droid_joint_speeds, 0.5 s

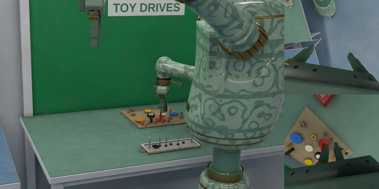R joints -18 28 44 91 72 -115 12, 179 -592 876, 0 0 -100, 20 98 0, 19. L joints 134 42 -113 94 159 -117 86, 444 242 1337, 0 0 -100, 0 100 0, 110. Torso joints 468. Base. Camera 367 1528 1550, -4 -96 -27, -100 3 3

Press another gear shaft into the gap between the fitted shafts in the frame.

[0.01, -0.02, -0.03, -0.07, -0.08, 0.10, -0.08, 0.83, 0.00, 0.00, 0.00, 0.00, 0.00, 0.00, 0.00, 0.00, 0.000, 0.000, 0.000, 0.000]
